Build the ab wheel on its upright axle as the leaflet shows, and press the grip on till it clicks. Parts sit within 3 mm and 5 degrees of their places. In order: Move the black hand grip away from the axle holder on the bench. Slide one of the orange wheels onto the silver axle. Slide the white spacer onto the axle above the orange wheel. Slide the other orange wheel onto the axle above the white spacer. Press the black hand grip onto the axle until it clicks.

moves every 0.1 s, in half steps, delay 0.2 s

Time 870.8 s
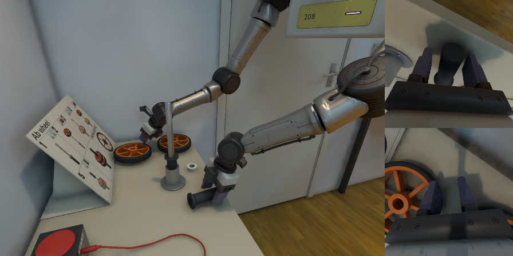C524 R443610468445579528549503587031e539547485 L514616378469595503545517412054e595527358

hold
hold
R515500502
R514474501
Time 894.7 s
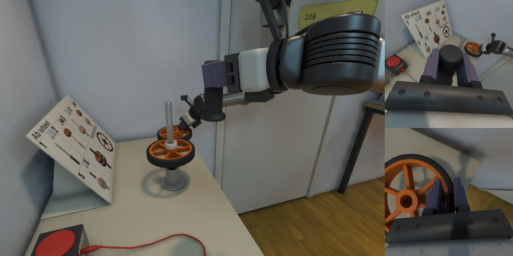C524 R487600478447574542561500579018e583557498 L510516343428519567568500573033e623516322

R466392447497468497500
R462396446497468497500
R460398441497468500500e430494485
R458398438497468500500e426490478
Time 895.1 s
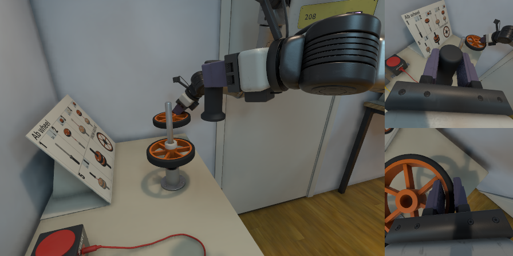C524 R482578469441576528542499591018e575556501 L510516343428519567568500573033e623516322

R458400436497468500500e421486475
R458404433499468501500e416480470
R460410426498468504500e421480464
R470416416498468504500e427478455
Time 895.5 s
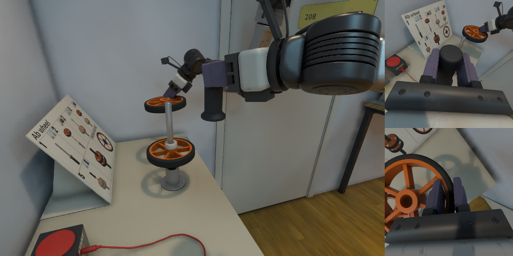C524 R473555455437577511517500598018e560554497 L510516343428519567568500573033e623516322

R482426403498468504500e437478449
R498444394498468504500e456482445
R518466386497468506500e479490447
R533486394497470506500e498496456
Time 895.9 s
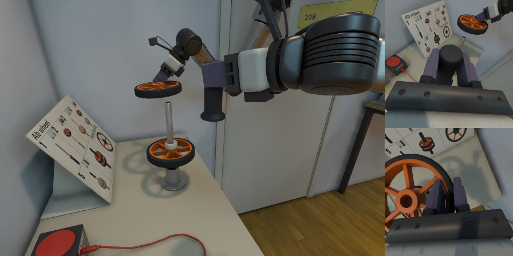C524 R467539441435576498497500600018e544549488 L509516343428519567568500573033e623516322

R537498410498476507500e507502466
R528504439498482504500
R514502471
hold
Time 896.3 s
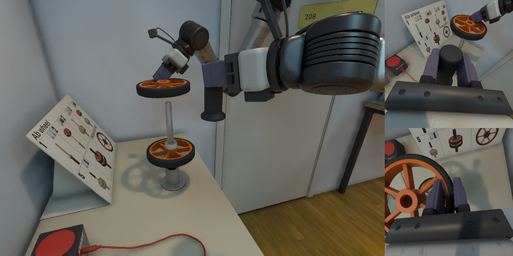C524 R472533417434573483474500597018e542548479 L509516343428519567568500573033e623516322

hold
hold
R501514501499502501500
R501526501499504501500
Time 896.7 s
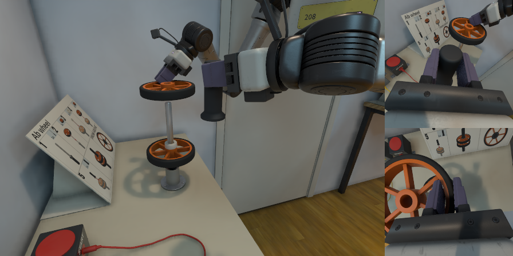C524 R474534414434572480470500596018e542548478 L509516343428519567568500573033e623516322

R503534503
R503534500
R500542500500500500500
R500556500e526510511
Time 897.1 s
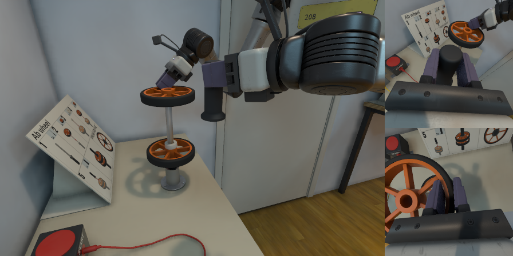C524 R474539414433572481472500596018e545549479 L510516343428519567568500573033e623516322

R500578500e535514514
R501600499e537514520
R503608500e533514521
R501600501e529510517
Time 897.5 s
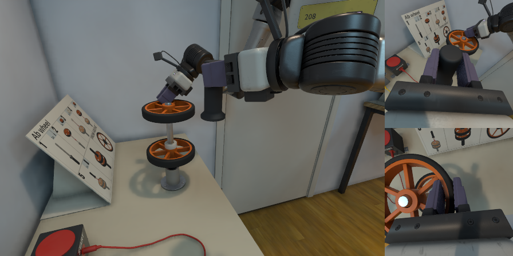C524 R474549414433572481472500596018e549551482 L509516343428519567568500573033e623516322

R501578499e521508508
R501552499
R500526500
hold
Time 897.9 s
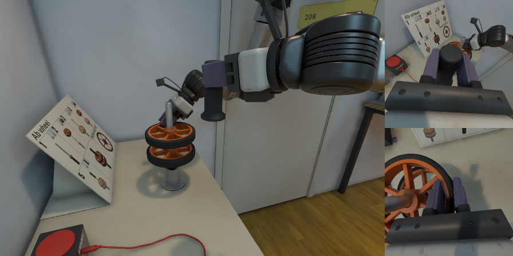C524 R474571414433572481472499596018e555553485 L509516343428519567568500573033e623516322

hold
hold
R501502499500500500518
hold
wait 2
